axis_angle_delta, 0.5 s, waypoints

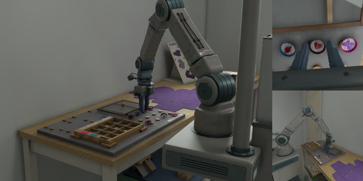R 486 -254 839, 0 0 -100, -10 -99 0, 33. Base. Camera -314 1274 1374, 47 -85 -25, -87 -48 0

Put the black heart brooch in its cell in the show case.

position: 0.0 0.0 1.6; rotation: 0.83 0.55 0.03 0.6; gripper: 2.9
base: 0.0 0.0 -0.1
